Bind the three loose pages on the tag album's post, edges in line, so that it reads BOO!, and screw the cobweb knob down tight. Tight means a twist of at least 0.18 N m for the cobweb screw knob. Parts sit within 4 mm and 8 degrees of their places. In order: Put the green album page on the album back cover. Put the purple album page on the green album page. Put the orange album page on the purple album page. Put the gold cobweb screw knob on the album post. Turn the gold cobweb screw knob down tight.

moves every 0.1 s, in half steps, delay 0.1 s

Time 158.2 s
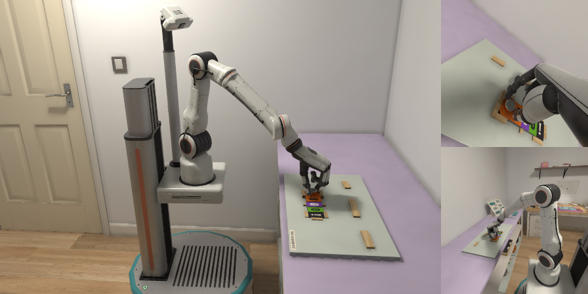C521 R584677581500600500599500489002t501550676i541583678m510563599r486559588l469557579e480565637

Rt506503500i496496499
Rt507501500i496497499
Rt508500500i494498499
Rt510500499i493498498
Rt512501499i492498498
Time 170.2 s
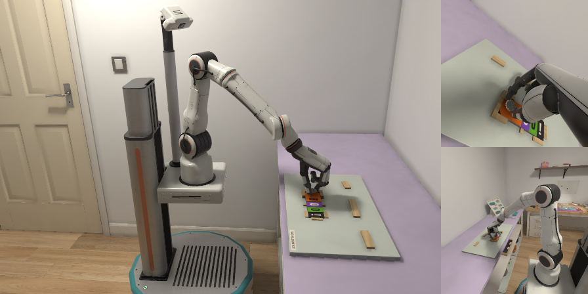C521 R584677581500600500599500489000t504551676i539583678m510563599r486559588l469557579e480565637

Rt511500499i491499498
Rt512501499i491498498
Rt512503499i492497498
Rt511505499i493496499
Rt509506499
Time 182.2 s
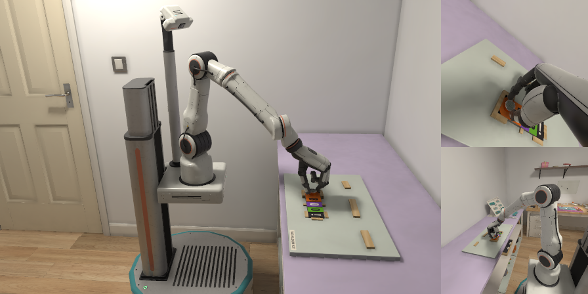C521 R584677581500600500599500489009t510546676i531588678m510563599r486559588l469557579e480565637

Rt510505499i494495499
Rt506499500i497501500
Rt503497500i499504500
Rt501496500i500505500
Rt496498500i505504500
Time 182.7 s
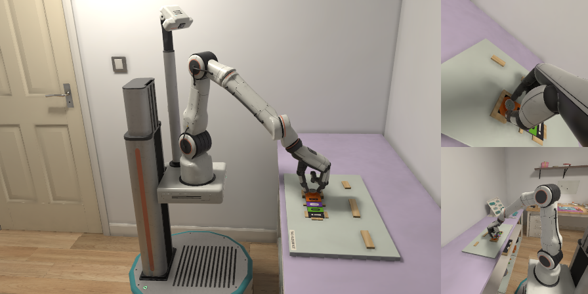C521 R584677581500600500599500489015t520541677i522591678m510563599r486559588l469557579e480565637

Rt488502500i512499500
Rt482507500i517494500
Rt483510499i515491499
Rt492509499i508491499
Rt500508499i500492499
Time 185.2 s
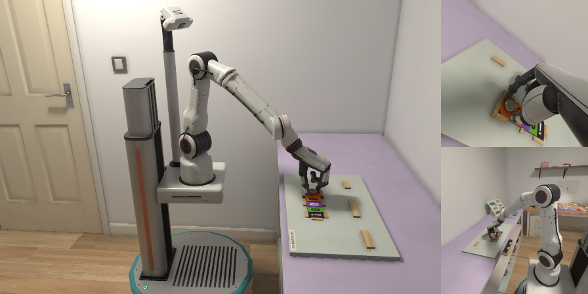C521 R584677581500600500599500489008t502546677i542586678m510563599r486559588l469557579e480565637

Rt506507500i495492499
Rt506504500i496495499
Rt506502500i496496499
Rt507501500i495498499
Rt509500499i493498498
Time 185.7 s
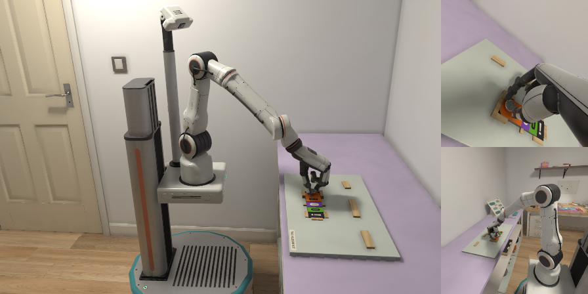C521 R584677581500600500599500489000t504551676i539583678m510563599r486559588l469557579e480565637

Rt511500499i492499498
Rt512501499i491498498
Rt512503499i492497498
Rt511504499i493496499
Rt509505499i495495499
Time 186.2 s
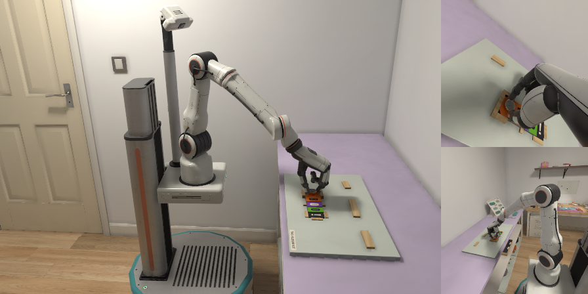C521 R584677581500600500599500489011t514544677i528589678m510563599r486559588l469557579e480565637

Rt505499500i497502500
Rt503496500i498505500
Ri500505500
Rt495498500i506503500
Rt486502500i513498500
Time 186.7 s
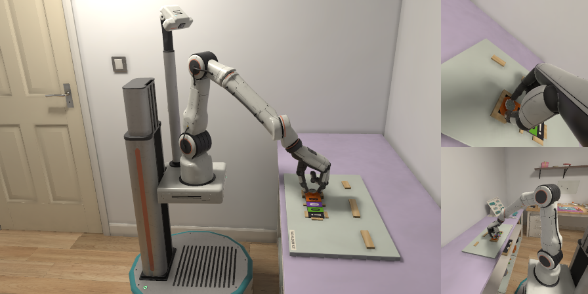C521 R584677581500600500599500489017t521540677i522592678m510563599r486559588l469557579e480565637

Rt481507500i517493500
Rt484510499i515491499
Rt494510499i507491499
Rt502509499i500492499
Rt506508500i495492499
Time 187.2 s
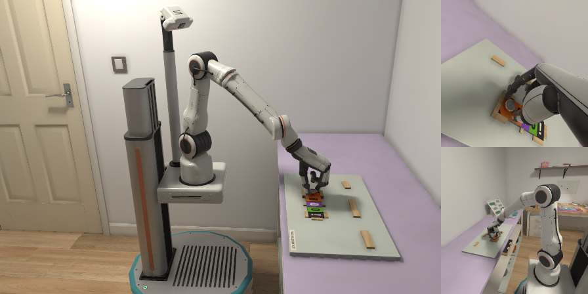C521 R584677581500600500599500489005t500548676i543585678m510563599r486559588l469557579e480565637

Rt506504500
Rt505502500i495496499
Rt506501500i495497499
Rt508500500i494498499
Rt510500499i493498498
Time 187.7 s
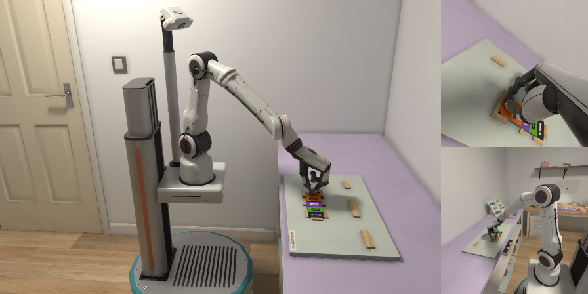C521 R584677581500600500599500489002t504551676i538584678m510563599r486559588l469557579e480565637

Rt512501499i492498498
Rt512502499i491497498
Rt512503499i492496498
Rt510505498i493495498
Rt506499500i496501500
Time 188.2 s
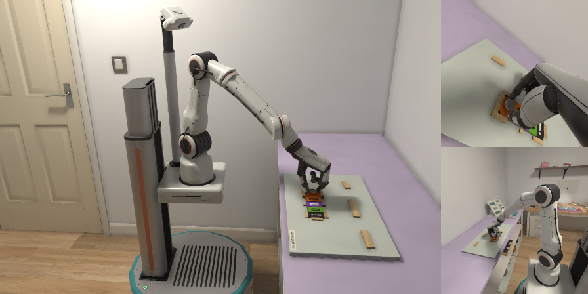C521 R584677581500600500599500489012t515543677i526589678m510563599r486559588l469557579e480565637

Rt504497500i499504500
Rt502496500i500505500
Rt498497500i504504500
Rt489501500i510500500
Rt483506500i516495500
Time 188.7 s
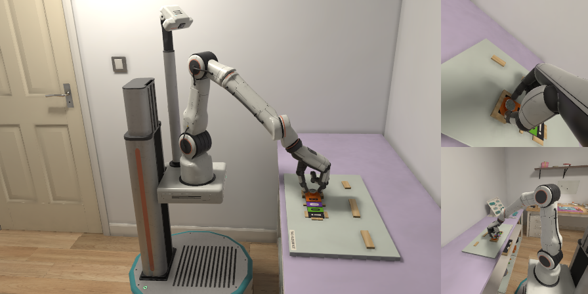C521 R584677581500600500599500489018t521539677i522593678m510563599r486559588l469557579e480565637

Rt482510500i516491500
Rt490510500i510491500
Rt499509499i502492499
Rt505508499i496492498
Rt506507499i495493498
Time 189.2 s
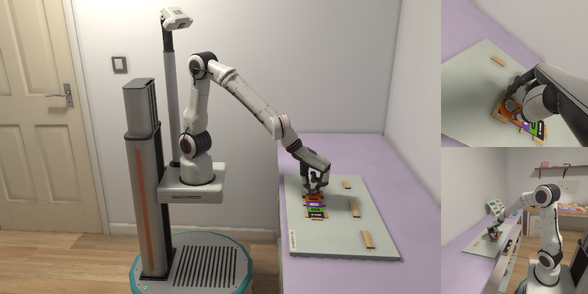C521 R584677581500600500599500489005t500548677i542585678m510563599r486559588l469557579e480565637

Rt506503500i496495499
Rt506501500i496496499
Rt508500500i495498499
Rt510499500i493498499
Rt511500499i491499498
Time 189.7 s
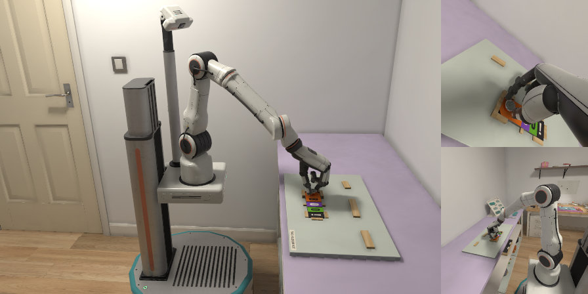C521 R584677581500600500599500489002t505551676i538584678m510563599r486559588l469557579e480565637

Rt512501499i491498498
Rt513502499i492497498
Rt512503499i493496498
Rt511504499i495495499
Rt506497500i497503500
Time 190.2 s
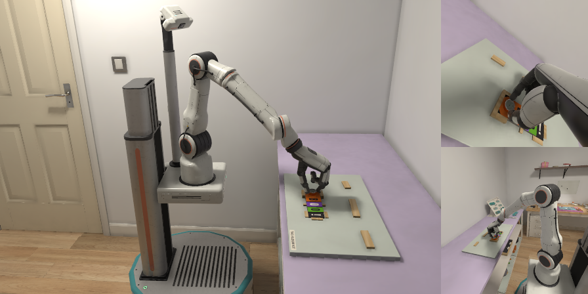C521 R584677581500600500599500490011t515544676i525589678m510563599r486559588l469557579e480565637

Rt504495500i499505500
Rt501495500i501505500
Rt493499500i507502500
Rt485504500i514497500
Rt482509500i518492500
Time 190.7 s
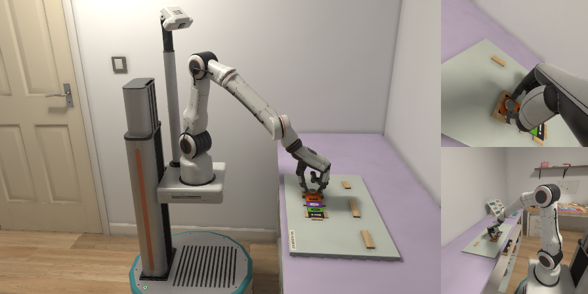C521 R584677581500600500599500489019t519538676i524594678m510563599r486559588l469557579e480565637

Rt487510500i513491500
Rt495509500i505492500
Rt503508500i498492499
Rt506508500i495492499
Rt506504500i496495499
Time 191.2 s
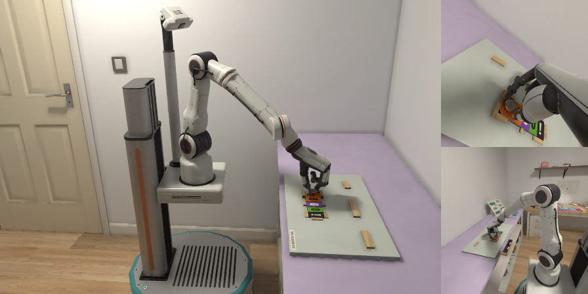C521 R584677581500600500599500489003t501550677i542584678m510563599r486559588l469557579e480565637

Rt506502500i496496499
Rt507501499i495497498
Rt509500499i494498498
Rt511500499i492499498
Rt512500499i491499498
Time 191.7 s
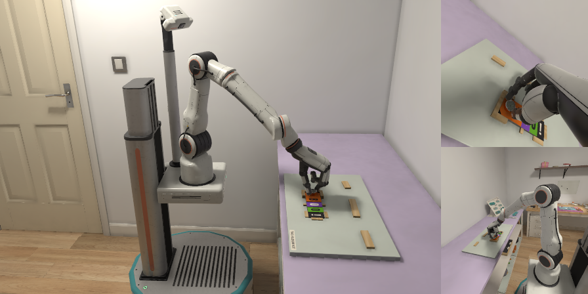C521 R584677581500600500599500490003t505550676i537584678m510563599r486559588l469557579e480565637

Rt513501499i491498498
Rt513502499i493496498
Rt512503500i495496499
Rt508503500i497496499
Rt505499500i498501500
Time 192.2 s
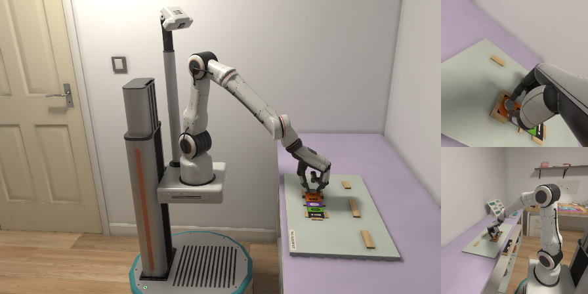C521 R584677581501600500599499490010t516545676i524588677m510563599r486559588l469557579e480565637

Rt503495500i499505500
Rt503495500i499506500
hold
hold
Ri500501500
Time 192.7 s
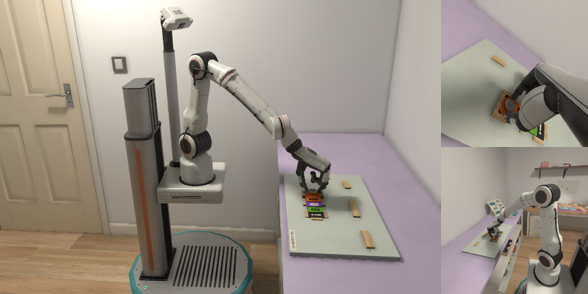C521 R584677581500600500599500489019t521539676i522594678m510563599r486559588l469557579e480565637

hold
Rm500500501
Rm499498505r499500503l501499503
Rm499498506l501498506
Rt500498500i499501500m499499505l501498504
R500492500m500501503r500499502l500500503
R500484500r500499502l500500501
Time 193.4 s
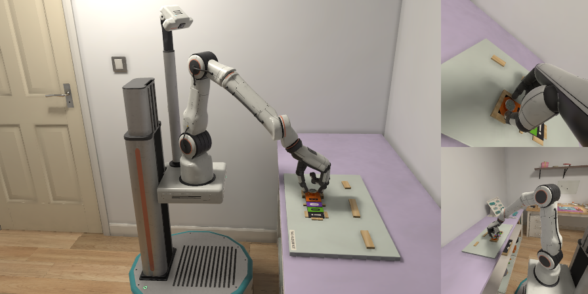C521 R584677581500600500599500489019t521538676i522596678m509561604r486559591l470555583e480565637

hold
R498496501r500499502
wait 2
Rt500498501i500503501m500500501
Rt500487503i500515503m499501516
Rt500469503i505531503m498513544
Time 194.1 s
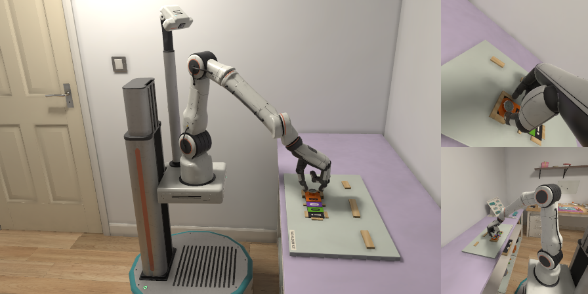C521 R584675581500600500599500489022t521536676i521597678m509562606r486557594l470555585e479564637

Rt501461500i510541499m496559566
Rt501462497i511535497m497576554
Rt501475496m502564526
Ri503508498m503537504
Ri501503500m503517500
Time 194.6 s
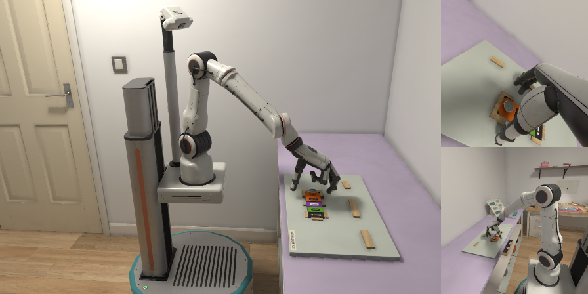C521 R584675581500600500599500489122t521491677i532644678m505624677r486557594l470555585e479564637

hold
Rt499507502i500495501m500497500
R498498501500496500500t499512502i500489501m500489500
R498498501500492500500t500516501i501490500m500489500
R497500500500488500500t500511500m500489500
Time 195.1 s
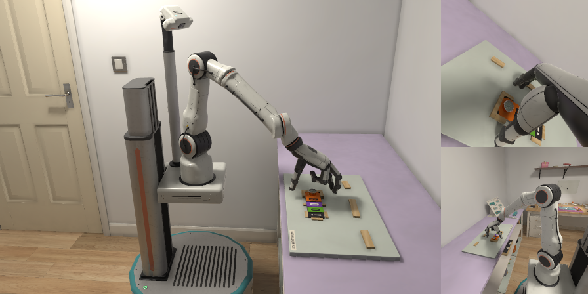C521 R584675581500600500600500491131t521490677i533641680m509644678r486557594l470555585e479564637

R497500500500484500500t500508499i500494499m500489500
R498500501500482500500t500510500i500490500m500489500
R498500501500482500500t500512500i500489500m500488500
R498500501500482500500t500512500i500490500m500488500
R498500501500480500500t500510500i500490500m500488500
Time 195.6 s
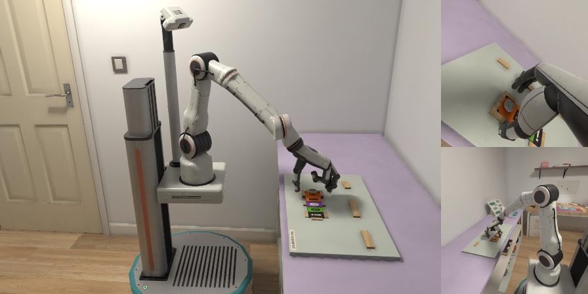C521 R584676581500600500600500506096t522509677i534626678m509626678r486557594l470555585e481565635

R498498501500480500500t500509500i500489500m500488500
R497500500501480502500t500509500i500489500m500488500
R497500500501482502500t500509500i500490500m500494500
R498500501500482500500t500502500i500494500m500496500
R498500501500482500500t500502500i500496500
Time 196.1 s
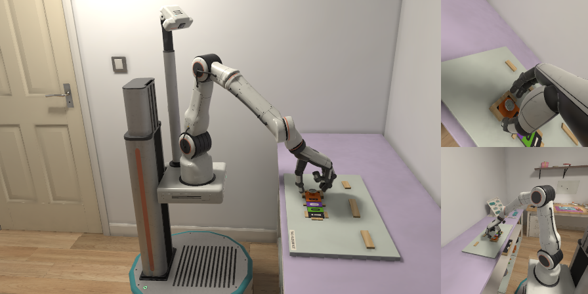C521 R584676581500600499597500523066t521522677i534611678m509608678r486557594l470555585e484566631

R498500501501482502500m500497499
R498500501501486502500t500507499i500496499m500496499r500500497l501501498
R498498501500492500500t500501500i500499500m500499500r500499500l501500500
Rt500501500i500501500m500501500r500500501
Rr500500501l500500501
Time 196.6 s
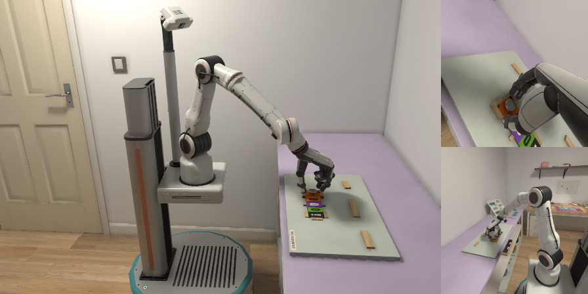C521 R583676582500600499593500538054t522529676i534604678m508604677r486557592l470556583e487568629

Rt500502500i500497500m500498500
Rt500505500i500494500m500496500
Rt500505500
Rt500505500i500496500m500496500
Rt500502500m500499500
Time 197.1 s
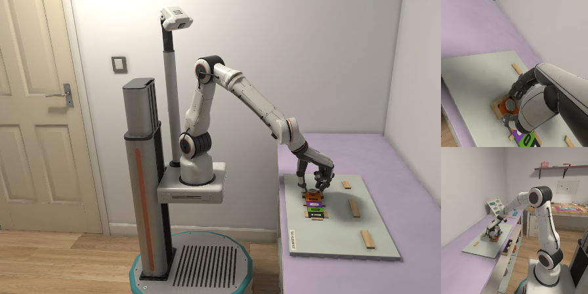C521 R583676582500600499593500538048t522532677i534600678m508602678r486557594l470556584e487567629

Rt500509498i500495499m500496499r500500497l501500498
R498500501t500501500i500499500m501500500r500500501l501500500
R498502501t500506499i500497499m500497499r500500499l500500499
R498506501t500496501i500502500m500500501r500500502l500500501
R498506501i500502500l500500501
R500504500r500500501
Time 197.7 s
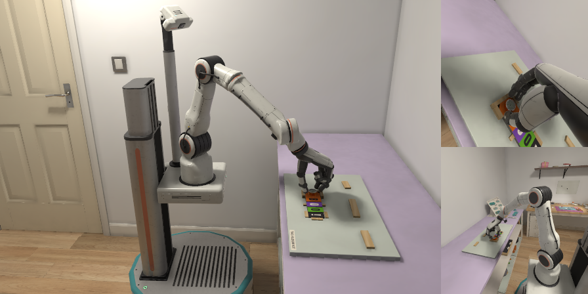C521 R583677582500600499593500538038t522538676i534596677m509598677r486557593l470556584e487568628

R500502500
hold
hold
Rt500505500i500496500m500495500
Rt500511500i500490500m500489500
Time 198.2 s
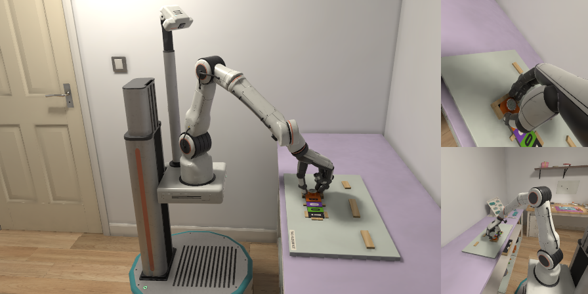C521 R583677581500600499593500538044t521534677i534598678m509599678r486557594l470555585e487568628

Rt500512500i500489500m500488500
Rt500511500i500488500m500487500
Rt500503500i500499500m500499500
Rt501507497i499497498m500497497r500500498l500500499
Rt502517494i498494497m500493495r500500496l501500496
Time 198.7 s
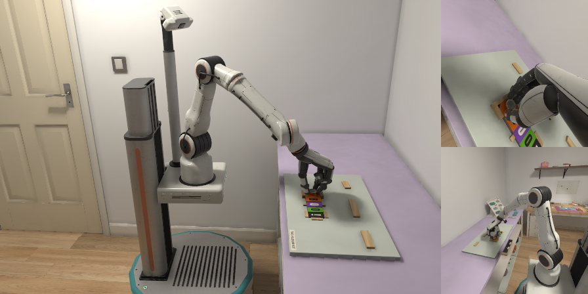C521 R584677582500600499593500538024t521543678i534589679m509588679r486557594l470555585e487568628

Rt502524491i498489496m500488494r500500496
Rt502522493r500500496l501501496
R498498501t502522493i498488496m499488495r500500496l501501496
R498500501r500500496
Ri498488497r500501496l501501497
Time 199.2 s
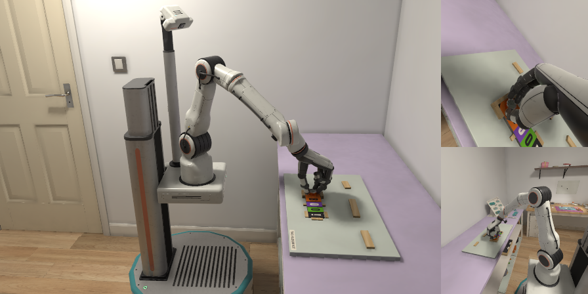C521 R583678581500600499593500538022t522546676i534589677m509588677r486557587l470556579e487568628

Rr500501496l500501497
hold
Rr499501496l500501497
R498498501500504500500
R498498501500514500500
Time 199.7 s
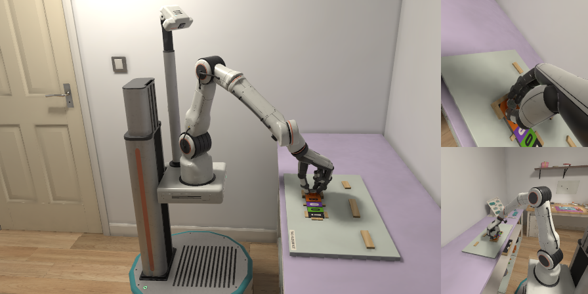C521 R583678581500600499593500537022t521546676i534588678m508588677r486558582l470558574e487568628

R498498501500524500500r500502498l500501498
R498498501500526500500
R497498500499526498500
R497498500499526498500t505522493r499502499
R498498501499526498500
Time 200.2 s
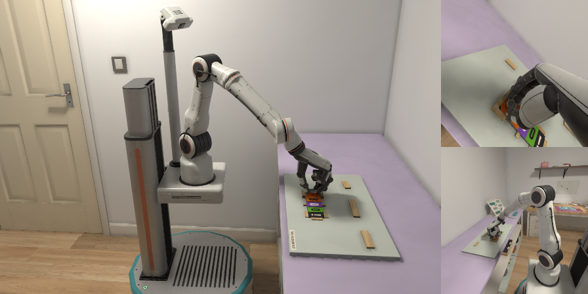C521 R583678582500600500599500516021t520546676i534588678m508588678r486560580l469559572e484566632

R498496501499524498500
R498496501499524498500
R498498501500524500500
R498498501498524501500
R498498501498524501500
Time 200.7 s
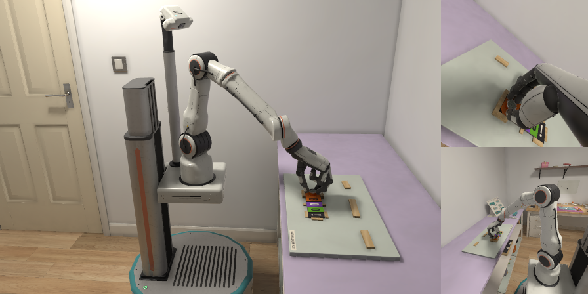C521 R583677582500600500600500495021t519546676i534587678m508588678r485561579l469559572e480565636

R498498501499524498500
R498500501499522498500t507522493m500487495
R498500501500522500500
R498498501500522500500
R498498501499522498500
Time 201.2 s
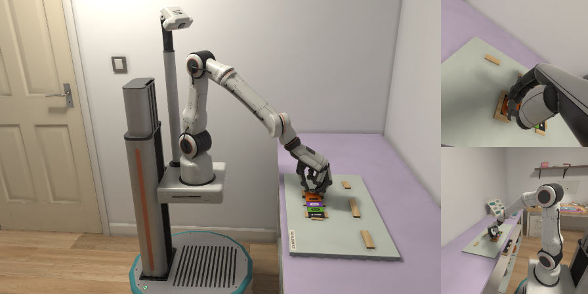C521 R583677582500600501596500472021t519546676i534587678m509589678r485561579l469559572e477564640

R498500501499522498500
R500500500500518500500
R500500500500512500500
R499498498500510500500
R497498500500508500500t508522493
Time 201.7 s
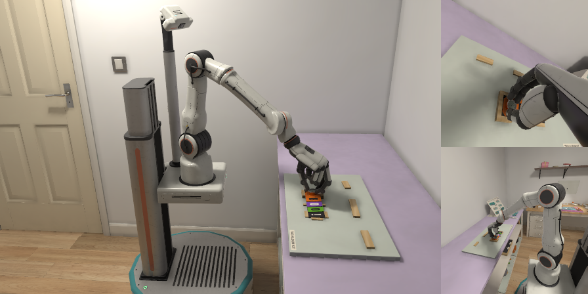C521 R583677582500600501590500457020t519546676i534586677m509589678r485561579l469559572e476564641

R497500500499508498500
R500502500499508498500
R500500500500508500500
R500500500500508500500
R499500498502506499500t509521494m499486495
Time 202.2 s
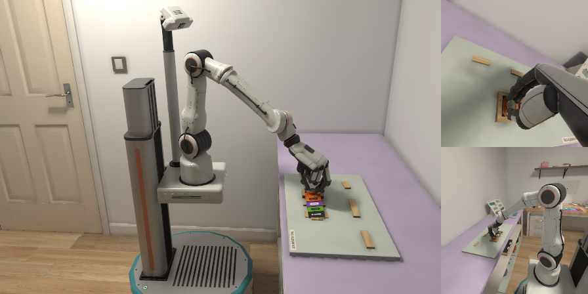C521 R583676582500600501588500452019t520547675i534585677m509589678r485561579l469559572e475563642

R497502500502506499500t502515495i498494497m499489495
R496504501500508500500t500514496i498493498m499489496l500500501
R497500503499508498500t499514495i499494498m500490496
hold
R497500500500502500500
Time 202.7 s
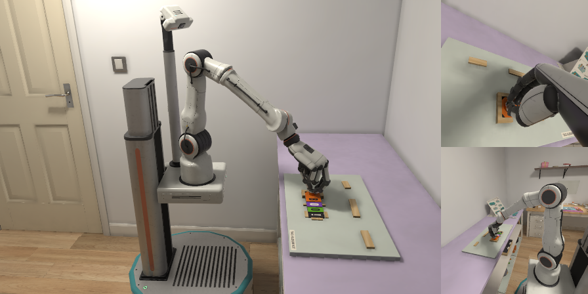C521 R583676582502600501584499446007t524556674i533581676m509585677r485561579l468559572e474563643

hold
hold
R498498501t500511496i499496499m499491496r500500501
Rt499499499i500504500m500499498r500498505l502498503
R498496501t498484502i501514502m500510500r501495508l502497508
R497494500t498478503i501518502m500514501r500497512l501497510
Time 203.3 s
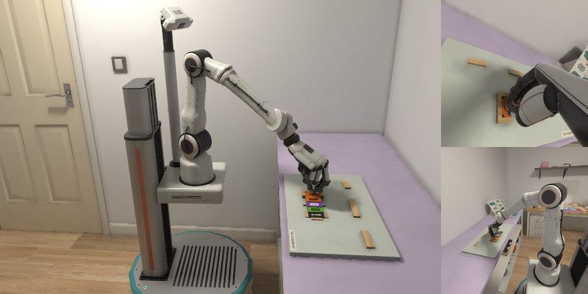C521 R583676582502600501584499445007t524556674i533582676m508586677r485560581l468559573e474563643

R500494500500496500500t498479503i500516502m500514501
R500498500500490500500t499490501i500507500m500506500r500501505l500499505
R499500498498482501500i500501500m500501500r500500502l501500502
R499500498498476501500
R500502500500474500500
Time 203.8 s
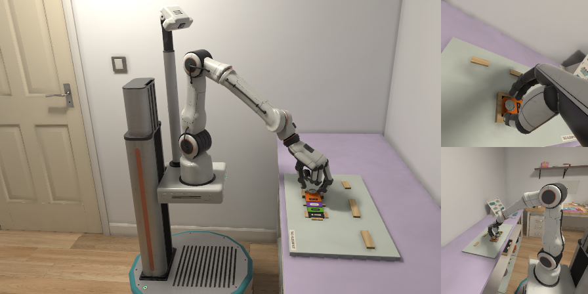C521 R583675582501600501588499452045t521534676i534600678m509600678r486557593l469555584e474563643

R497502500501472502500
R499502498501472502500
R500500500500472500500
R498502501502472499500
R499500498502472499500
